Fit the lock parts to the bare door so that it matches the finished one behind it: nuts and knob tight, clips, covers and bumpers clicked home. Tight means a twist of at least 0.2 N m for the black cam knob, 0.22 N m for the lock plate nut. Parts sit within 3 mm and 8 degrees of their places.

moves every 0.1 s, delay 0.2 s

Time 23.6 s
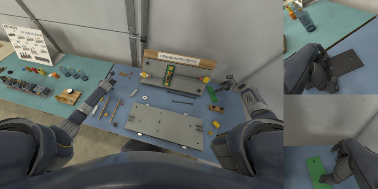C560 R654657358476594524571500570048t515503624i515590625m506544574r490540566l479539559e617587258 L428667370517594530587500451034t515487611i515420611m506456569r490459562l478460556e411613268 E500560

L499483499t500494499m500500499r500500499l500500499
L499477499i501506498m500500498r500499498l500500498
L500472499e493494504
L503467496500503501500t500492499i501507498m500499498r500499498l500500498e491493504
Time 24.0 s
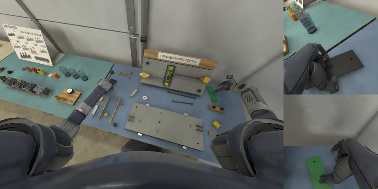C560 R654657358476594524571500570048t515503624i515590625m506544574r490540566l479539559e617587257 L428662369517594530587500451033t515487611i515420611m506456568r490459561l478460555e410613268 E500560

L508465492499508503500e490494501
L518468485499515506500t500490498i501509498m500499498r500499498l500499498e490495496
L528475478499522508500e490496492
L533484474498526509500t501490498m500500498r500499498e490496490
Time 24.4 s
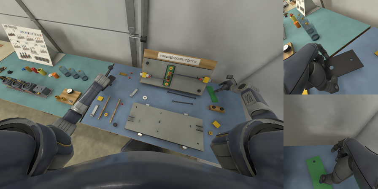C560 R654657358476594524571500570048t515503624i515590625m506544574r490540566l479539559e617587257 L431648367516595528582503443034t515487611i515420610m506455566r490458559l478459553e406610268 E500560

L533491473497527509500e489495491
L533496473497527508500e488493493
L533499474497528507500e487491496
L534500474497528506500e487489500
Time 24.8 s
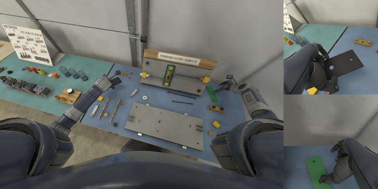C560 R654657358476594524571500570048t515503624i515590625m506544574r490540566l479539559e617587258 L446642356512597520553510416034t516487611i515420610m506455564r490457557l478459552e401608264 E500560

L533500473496528505500e487487505
L533499473496528505500e488485509
L533499474496528504500e490484513
L533500474495528503500e492484517
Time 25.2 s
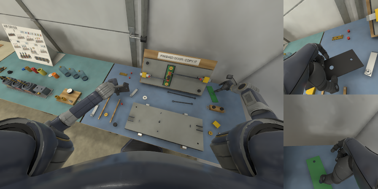C560 R654657358476594524571500570048t515503624i515590625m506544574r490540566l479539559e617587258 L461642344508599510512509401034t516487611i515420610m506455564r490457557l478459552e396603265 E500560

L534500473495528503500e494484521
L533499473495528502500e497483524
L533499473495528502500e500483526
L533499474495527501500e504483528
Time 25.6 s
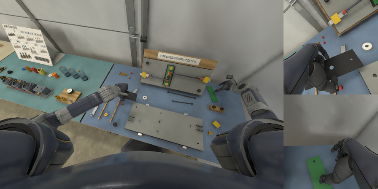C560 R654657358476594524571500570048t515503624i515590625m506544574r490540566l479539559e617587258 L476642332504600500469502405034t516487611i515420610m506455564r490457557l478459552e393595274 E500560

L533499474494527500500
L533500474494528499500
L533500474494528499500
L533499474494528498500
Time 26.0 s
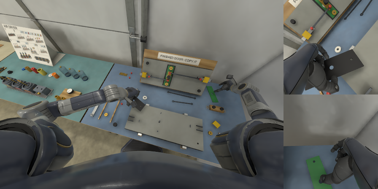C560 R654657358476594524571500570048t515503624i515590625m506544574r490540566l479539559e617587258 L491642320501600491433494426034t516487611i515420610m506455564r490457557l478459552e397589287 E500560

L533499473493527497500
L533499474493527497500
L533500474493527497500
L533500473492527496500
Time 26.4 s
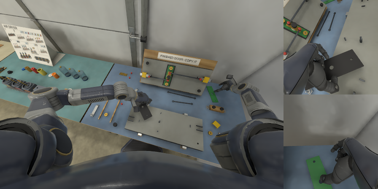C560 R654657358476594524571500570048t515503624i515590625m506544574r490540566l479539559e617587258 L505642308497598481408490462034t516487611i515420610m506455564r490457557l478459552e407584300 E500560

L533501473492527495500
L531501475493525494500
L526503478493522495500
L519507482494516496500e528509504
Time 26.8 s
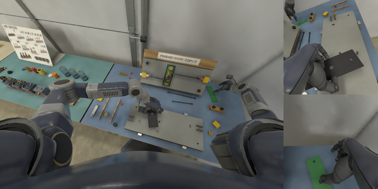C560 R654657358476594524571500570048t515503624i515590625m506544574r490540566l479539559e617587257 L520642296493596472400493503034t516487611i515420610m506455564r490457557l478459552e423587307 E500560

L513510488496511496500
L506507493
L501502497500501499500
hold
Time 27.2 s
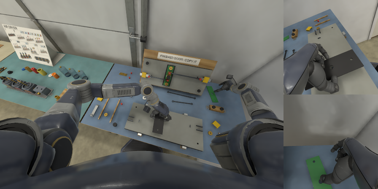C560 R654657358476594524571500570048t515503624i515590625m506544574r490540566l479539559e617587257 L528646289491594467403500526034t516487611i515420610m506455564r490457557l478459552e432591308 E500560

hold
L500503501498501502500
L501508502496502503500
L501511500497501502500
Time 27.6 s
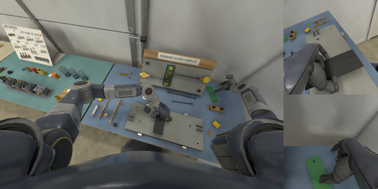C560 R654657358476594524571500570048t515503624i515590625m506544574r490540566l479539559e617587257 L529646289491594466403500526034t516487611i515420610m506455564r490457557l478459552e433591308 E500560

L500513499
L499509499
L498505499
L499504499
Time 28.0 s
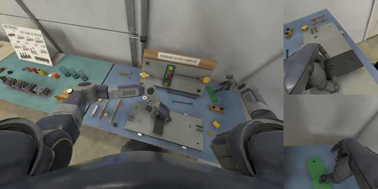C560 R654657358476594524571500570048t515503624i515590625m506544574r490540566l479539559e617587257 L529651290488592463404498528034t516487611i515420610m506455564r490457557l478459552e435593307 E500560

L499504499
L499502499
hold
hold
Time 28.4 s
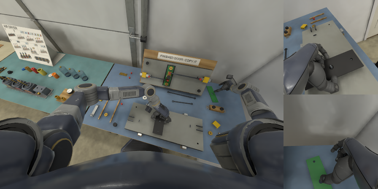C560 R654657358476594524571500570048t515503624i515590625m506544574r490540566l479539559e617587257 L529653290488592463404499528034t516487611i515420610m506455564r490457557l478459552e435594306 E500560

L499500499
hold
L499502499
L499506499
L499509499
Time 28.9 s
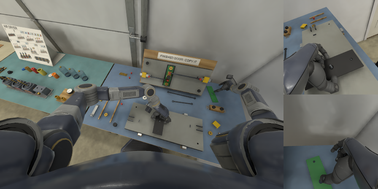C560 R654657358476594524571500570048t515503624i515590625m506544574r490540566l479539559e617587257 L529654290488592463404499528034t516487611i515420610m506455564r490457557l478459552e435594306 E500560

L499510499e504501500
L499507499e503500501
L499502499500500500500
hold
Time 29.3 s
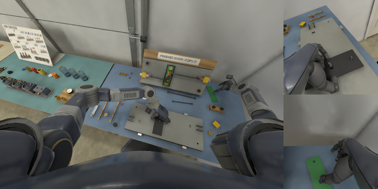C560 R654657358476594524571500570048t515503624i515590625m506544574r490540566l479539559e617587257 L529658290488592463404498528034t516487611i515420610m506455564r490457557l478459552e436595306 E500560

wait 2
L499497499t500495499i501504500
L499494499t500499500i500501500
L499493499t500502502i500499502
L499492499t500503505i500497505
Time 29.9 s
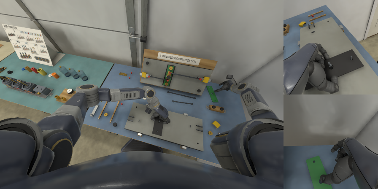C560 R654657358476594524571500570048t515503624i515590625m506544574r490540566l479539559e617587257 L529657290488592463404498528034t516487611i515420611m506455564r490457557l478459552e436595306 E500560

L499488499t500504506i500496506
L499486499t500502503m500501505r500500503l500500502
L499490500t500501501i500498502m500500506r500502506l500500503
Lm500500506r500501504l500501503
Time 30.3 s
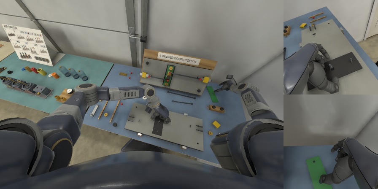C560 R654657358476594524571500570048t515503624i515590625m506544574r490540566l479539559e617587257 L529653290488592463404498528039t516490616i515417616m506455564r490457557l478459552e435593307 E500560

Lm500500506r500503504l501503504
Lr500502503l501503504
Lt499501500m500501503r500500502l500500502
Lt500503502i500497503m500500506
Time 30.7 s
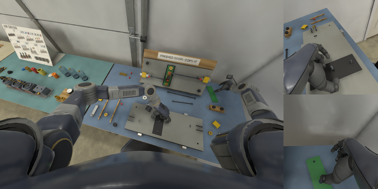C560 R654657358476594524571500570048t515503624i515590625m506544574r490540566l479539559e617587257 L529651290488592463404498528040t516491616i515415617m506456572r490459562l478461556e435593307 E500560

Lt501509506i503490507m499495524l500499500
Lt500515507i504485507m499472544r500500501
Lt499517505i507484504m500448545r500500502l501500501
Lt500512501i506492501m501447527l501500502
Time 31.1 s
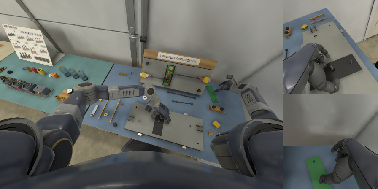C560 R654657358476594524571500570048t515503624i515590625m506544574r490540566l479539559e617587257 L529651290488592463404498528050t516497620i516408623m506456588r490459564l478460557e435593307 E500560

Li504495499m501461508r500501501
Lt500503499m501482500r500501501
Ll500501501
hold
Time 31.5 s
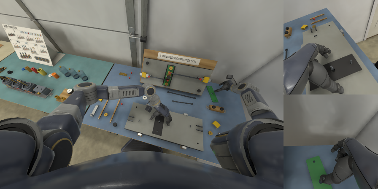C560 R654657358476594524571500570048t515503624i515590625m506544574r490540566l479539559e617587257 L529651290488592463404498528096t516511623i523396624m506398625r490459566l479460559e435593307 E500560

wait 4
R500501498
R501504497
R500508497
R499511498
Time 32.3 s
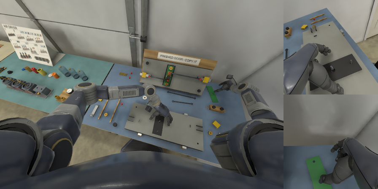C560 R654658357476594524571500570048t515503624i515590625m506544574r490540566l479539559e616587258 L529651290488592463404498528096t515512623i523394624m506394625r490460566l479461560e435593307 E500560

R498512499
R499511499
R499508499500500500500
R498505498
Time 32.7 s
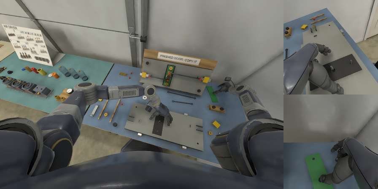C560 R654663357476594524571500571048t515503624i515590625m506544574r490540566l479539559e614590260 L529651290488592463404498528096t515512623i523394624m506394625r490460566l479461560e435593307 E500560

R499502498
R501501497
R503501495t498500500
R505501492
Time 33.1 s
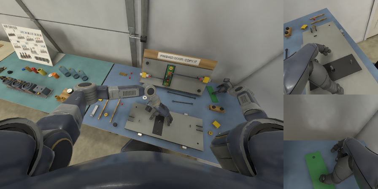C560 R655665357475594524571500571049t517503624i515590625m506544574r490540566l479539559e614591261 L529651290488592463404498528096t515512623i523394624m506394625r490460566l479461560e435593307 E500560

R507501490t497501500
R508501489t496501500
R508501489
R508501489t495501499e502498498
